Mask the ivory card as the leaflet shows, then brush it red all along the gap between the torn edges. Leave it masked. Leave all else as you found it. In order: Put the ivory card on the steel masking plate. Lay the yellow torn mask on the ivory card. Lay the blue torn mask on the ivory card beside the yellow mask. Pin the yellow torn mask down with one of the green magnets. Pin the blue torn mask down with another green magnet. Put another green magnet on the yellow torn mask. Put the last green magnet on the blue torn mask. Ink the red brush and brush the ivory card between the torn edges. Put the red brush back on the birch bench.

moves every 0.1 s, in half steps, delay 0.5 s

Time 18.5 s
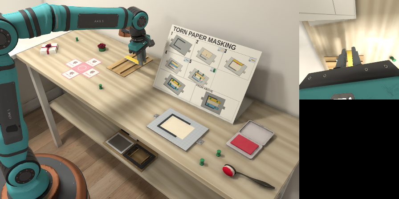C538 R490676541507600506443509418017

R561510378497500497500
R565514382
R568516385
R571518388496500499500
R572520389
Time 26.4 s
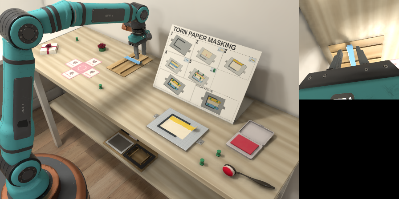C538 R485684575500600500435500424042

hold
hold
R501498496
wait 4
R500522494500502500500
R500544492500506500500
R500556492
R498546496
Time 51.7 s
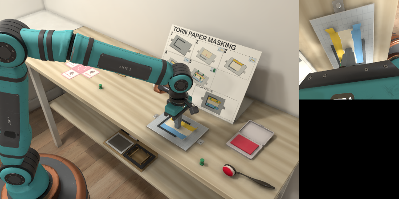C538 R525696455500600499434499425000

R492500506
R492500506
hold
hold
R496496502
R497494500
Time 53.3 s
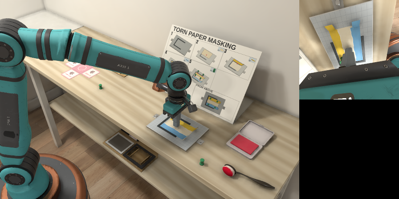C538 R524694456500600499434499425000

R509498528500500500500
R498496523
R483496520
R474496522
R472496523
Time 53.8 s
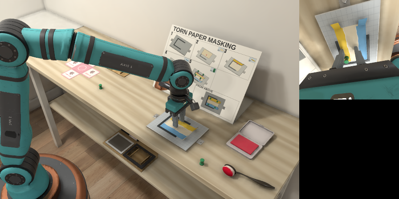C538 R527694461500600500434500425031

R476496519
hold
R493498504
hold
R497498500500500500469
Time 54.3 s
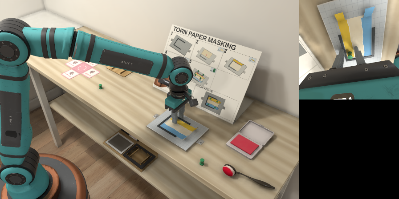C538 R524694466500600500434500425031

hold
hold
hold
hold
hold
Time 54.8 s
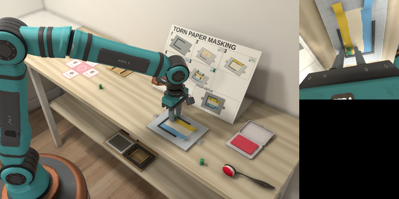C538 R523694467500600500434500425031

R497494500
R497492500
R497488500
R497486500
R497484500
R497484500
R499482499
R500482500
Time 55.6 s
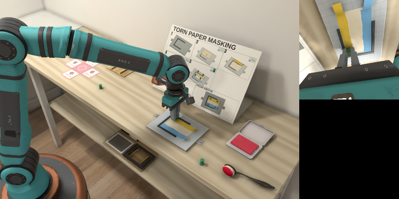C538 R523694467500600500434500425011

hold
R497492500
hold
R497496500
hold
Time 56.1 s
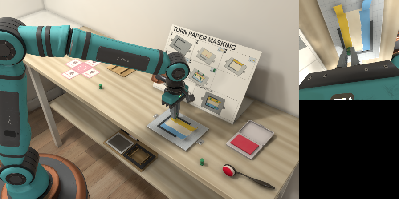C538 R523691467500600500434500425011

R494496503
R482498513
R468498525
R456500535
R453502538
R461508529
R474512519
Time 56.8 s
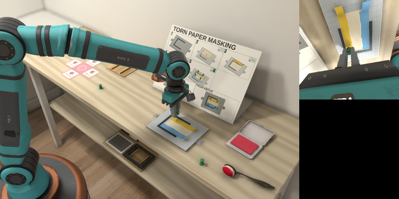C538 R523690467500600500434500425011

R486514509
R493514504
R499510501
R500506500
hold
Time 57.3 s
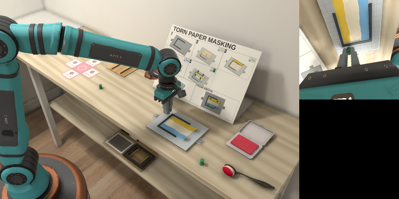C538 R515691474500600500434500425011

R497500500
R497498500500500500500
hold
hold
hold
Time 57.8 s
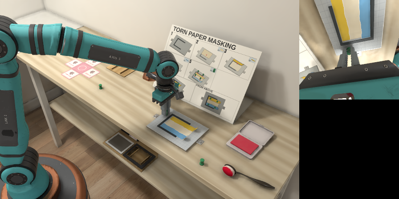C538 R514694475500600500434500425012

R499500501
R497498500
hold
hold
hold
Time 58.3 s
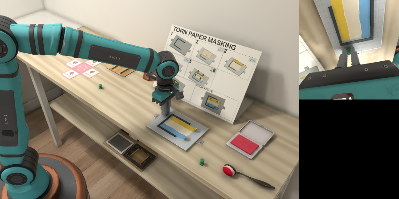C538 R514694474500600500434499425012

R497496500
hold
R496496502
R494494500
hold
